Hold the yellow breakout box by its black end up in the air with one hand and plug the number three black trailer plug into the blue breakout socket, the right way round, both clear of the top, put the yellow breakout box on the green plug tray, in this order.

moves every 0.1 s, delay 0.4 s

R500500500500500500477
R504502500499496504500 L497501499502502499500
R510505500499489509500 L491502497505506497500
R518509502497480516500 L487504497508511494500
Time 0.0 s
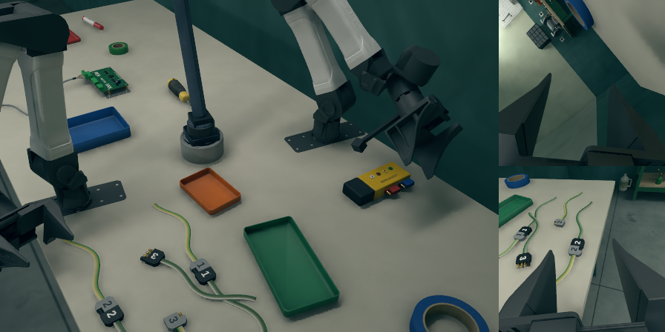C538 R423634375576526440442484420075 L580635426514522403573563525075

R526512505495471522500 L486505497510515490500
R531515510493466525500 L486506500512518488500
R531516514492463524500 L487506502513520487500
R528516517491463523500 L488506504512520487500
R526515519489462521500 L489506505511520487500
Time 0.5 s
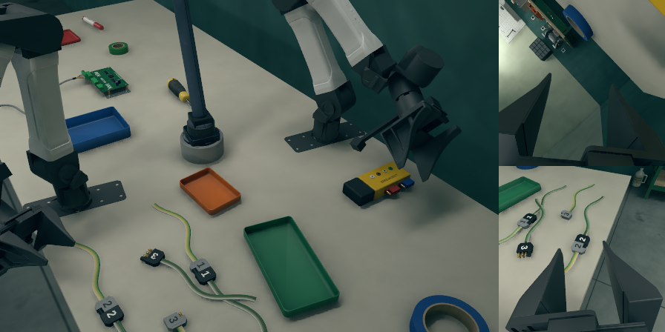C538 R428637375581535453460475412052 L577637425506529404579558522075

R523514520488460520500 L489505506511521487500
R520513519488460519500 L489504507511522487500
R516512518488460518500 L490504508511522487500
R514511517487460516500 L492504509510521487500
R512510516488459515500 L493504509509521487500
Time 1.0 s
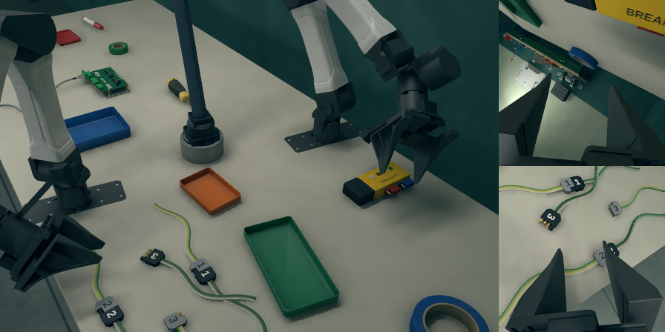C538 R442644382578562494527457414052 L571640427486548414593536505075

R510509515487458514500 L493503510509522487500
R508508512488459513500 L493502510509522487500
R507506510488459512500 L494502511509522487500
R508505507488458512500 L494502511509522487500
R508503506488458511500 L495502511509522488500
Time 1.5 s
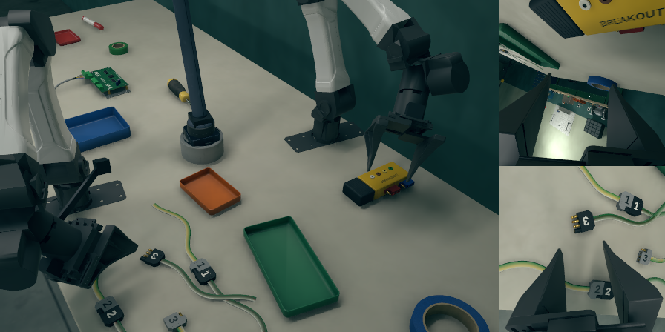C538 R449649390552582523583458462052 L567643431470566431595518476075

R509502504488457511500 L495501511509523488500
R509501502489458510500 L495501511508523488500
R510500500489457510500 L494502510508523488500
R512500499490457510500 L494502509508523488500
R512501499491462509500 L495503507507520489500
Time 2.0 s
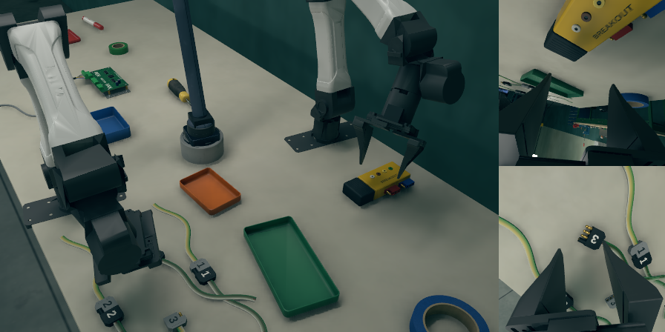C538 R453652394517595527591475532052 L564644436465582454583505445075

R510503499493469507500 L495504505505516491500
R505502499496480504500 L497503502503510494500
R503501499498490502500 L499502501
L500501501501502498500
L499501501
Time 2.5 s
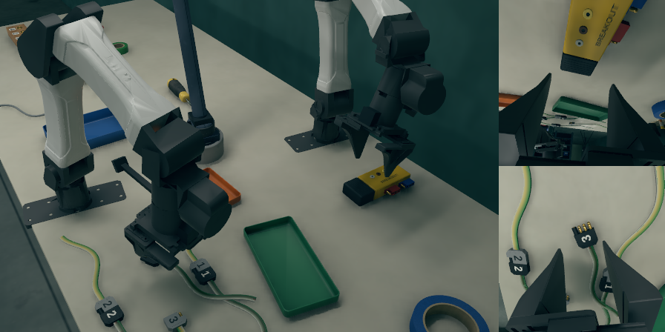C538 R458653394488599512554496584052 L561645440469592477560501420075

hold
hold
R500505500 L497509499501499501500
R500513502501499499500 L492521496501498502500
R499520503 L488532495
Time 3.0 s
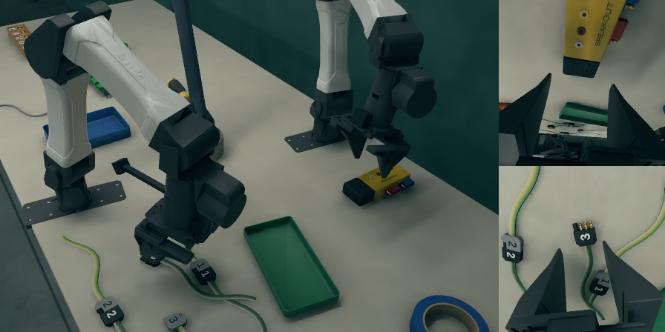C538 R459653394485599508543500590052 L561645440471594481554499416075

R498524505 L488538495501499502500
R498521503 L490533495
R498515502 L494523497
R499508501 L496512499
L498506500
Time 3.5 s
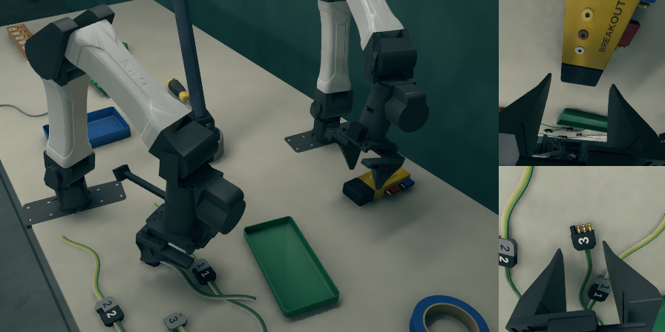C538 R459658395486599508542499591052 L558654439470594481556501417075

hold
R500502501501500500460 L499502501501500500460
R500502501501500500460 L498502501501500500460
R500502501501499500460 L499502501501500501460
R500502501501499500469 L499501501500500501490
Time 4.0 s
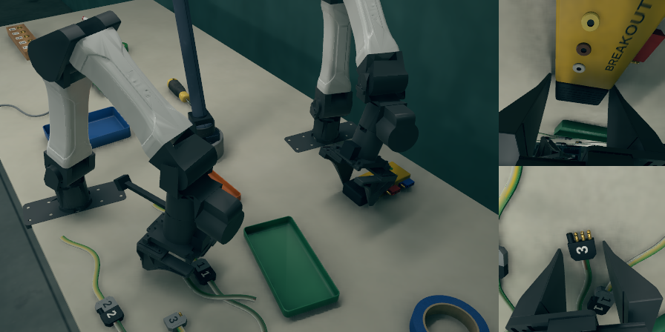C538 R458662395486599508542499591052 L556661437470593481556501417075

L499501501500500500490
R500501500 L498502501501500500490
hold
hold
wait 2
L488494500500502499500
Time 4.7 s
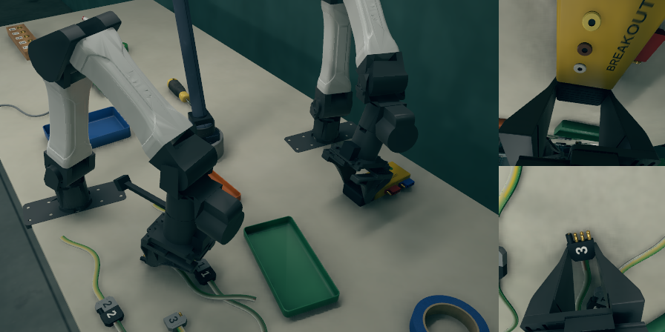C538 R458663395486599509542498591031 L556661437470593481556501417056

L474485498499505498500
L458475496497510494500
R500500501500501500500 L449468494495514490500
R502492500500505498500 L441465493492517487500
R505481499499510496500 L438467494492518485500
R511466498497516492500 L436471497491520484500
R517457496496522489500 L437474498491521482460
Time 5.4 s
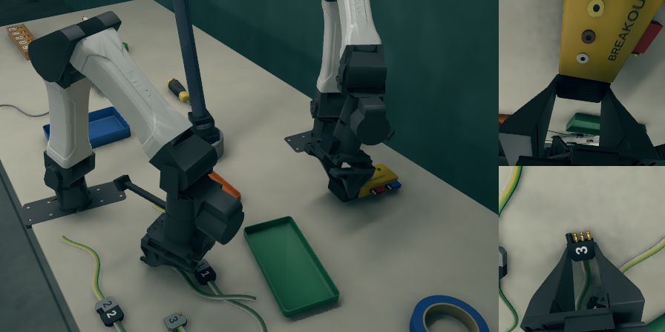C538 R458662395486599508542498591031 L545656437472594483548499413057

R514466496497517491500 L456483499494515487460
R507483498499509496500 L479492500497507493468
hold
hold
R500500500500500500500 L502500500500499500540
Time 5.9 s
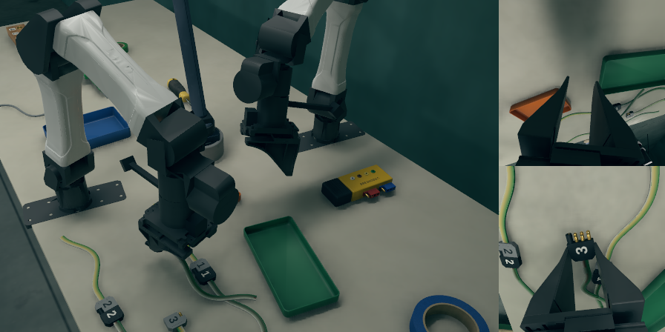C538 R463651394498600507561496579031 L515642433489596475516477404021

L514499500503496503540
L529499501506493506540
L548498504509488509540
L559498509510486512524
L565501513509485515500
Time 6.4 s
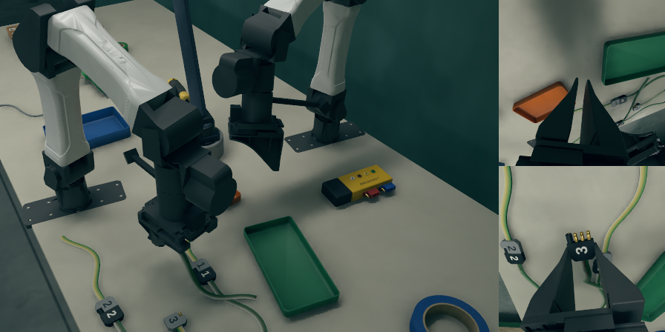C538 R464649394499600506563495577031 L513641433491596474513475404022

L563505515508485516500
L547512514506487514500
L530517511504490511500
L514514508502494507500
hold
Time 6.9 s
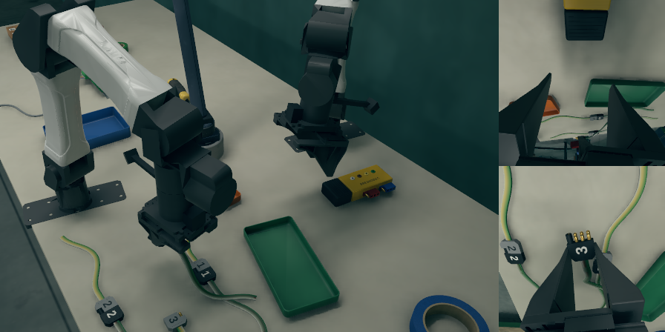C538 R464649394499600507564495577031 L538641436478596483536492407075

hold
hold
L495513498501500501500
L491526496501500502500
L489536495
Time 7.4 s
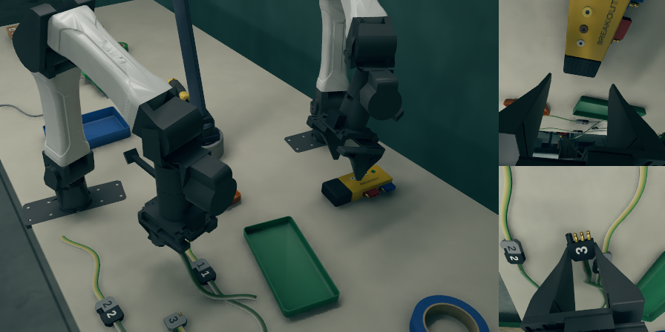C538 R464649394499600507564495577031 L549646439468593484547501412075

L489536495
L491527496
L495517498
L497509500
hold
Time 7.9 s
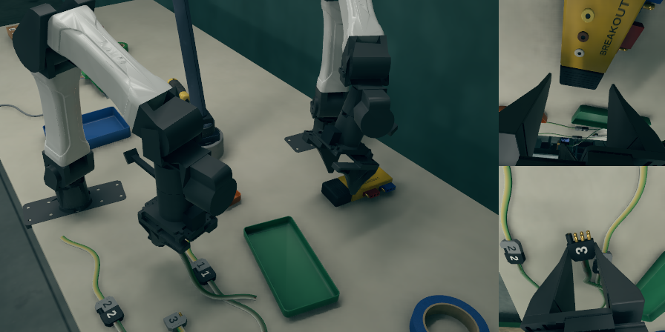C538 R464649394499600507564495577031 L546655438467593485547502412075

hold
L500502501501499500460
L500502501501499500460
L499502501500500500460
L499501501500500500490
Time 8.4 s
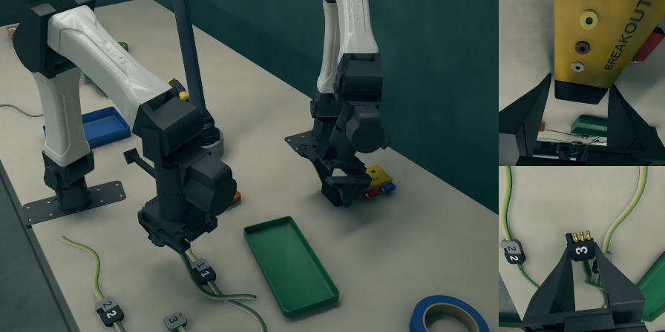C538 R464649394499600507564495577031 L544661437466593484547502412075

L500502501500500500490
L500502501500500500490
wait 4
R503489499500505498500 L488495501499502498500
R508478498500511495500 L474488501498505495500
R516465494499517490500 L459479501496510490500
R522456492498522487500 L451471500493515486500
R528451492498525486500 L446466500490519482500
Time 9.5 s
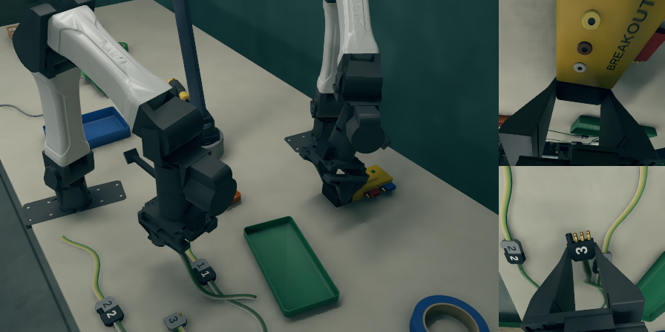C538 R464649394499600507564495577031 L544661437467593484547502412056

R531451493498526486500 L445464502489522480500
R533454496498526486500 L445464503488524478500
R535455498498527486500 L445464501487527476500
R538457503499527485500 L446463496487527476500
R539460509499526485500 L451463491487524478500
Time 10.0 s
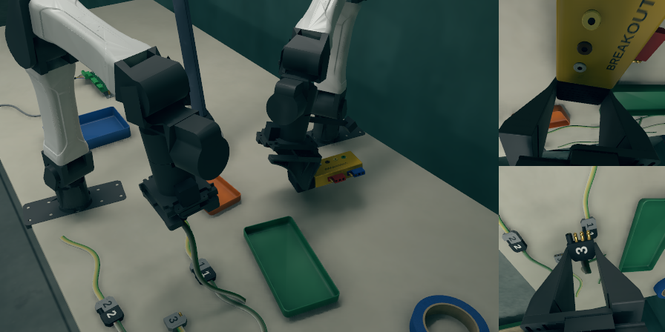C538 R473631391518598502583484553031 L522650437481597482526487404056

R540466518498526486500 L461466485490518484500
R540472525497524487500 L474473482493511490500
R537482534498520488500 L488483486496505494500
R531492537498515490500
R522500535499510494500
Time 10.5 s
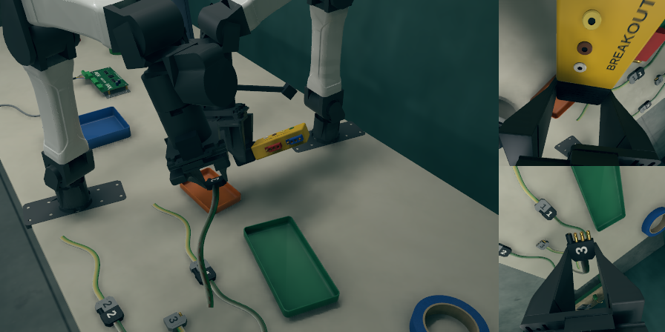C538 R490613392537592488592465515031 L497635436505594467479468408056

R515503528499506496500 L502495497
R508502517
hold
hold
hold
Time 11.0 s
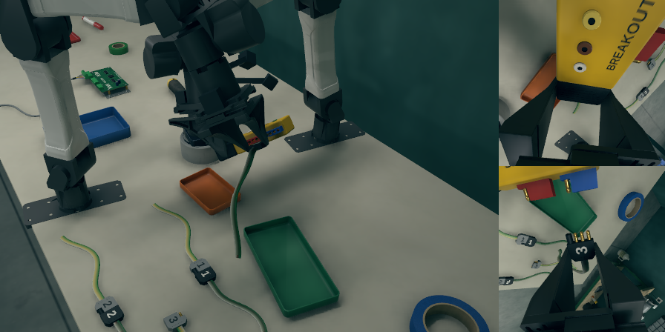C538 R505608408545586475587452491031 L492630432508593464471467410056

hold
hold
hold
hold
hold
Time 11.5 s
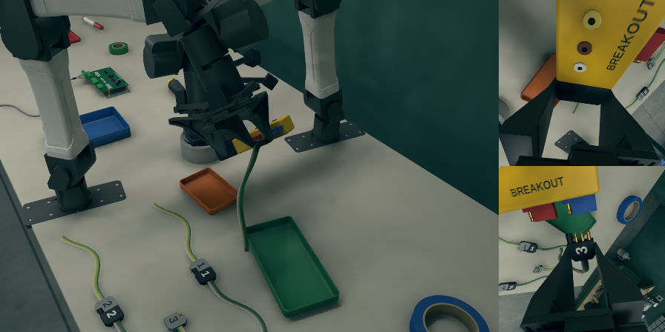C538 R506609411546585475587451491031 L492630432508593464471467410056

hold
hold
hold
hold
hold
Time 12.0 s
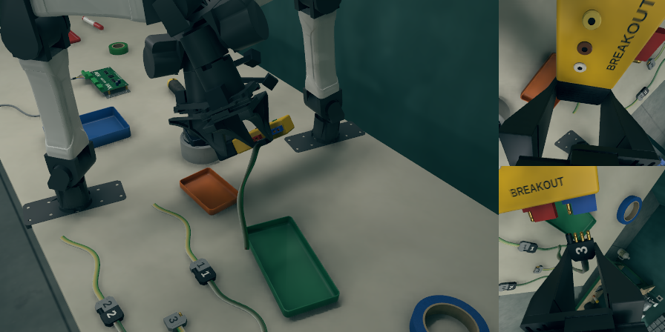C538 R506609411546585475587451491031 L492630432508593464471467410056

hold
hold
hold
hold
hold
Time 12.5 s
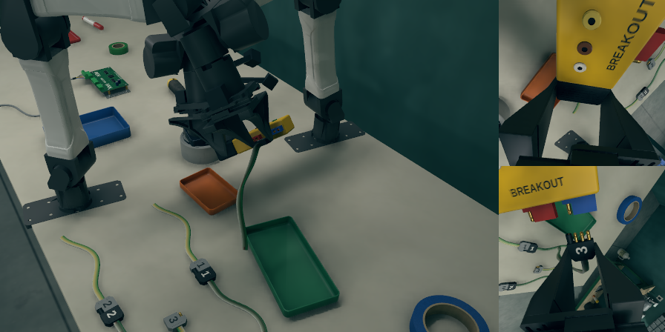C538 R506609411546585475587451491031 L492630432508593464471467410056

R504496504499501497500
R507494509499501495500
R507495510
R505498508
hold
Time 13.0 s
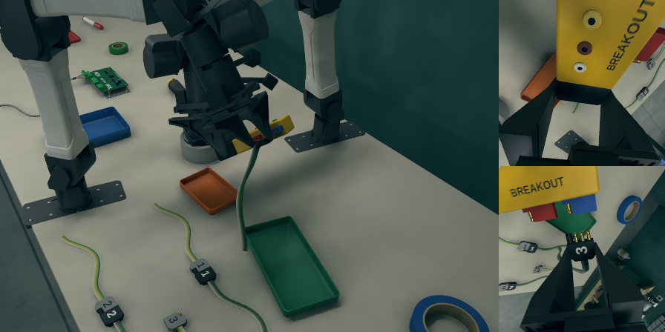C538 R506609411546585475587451491031 L492630432508593464471467410056

hold
hold
hold
R503500504500500498500
R505501508500499498500 L501495496497501498500
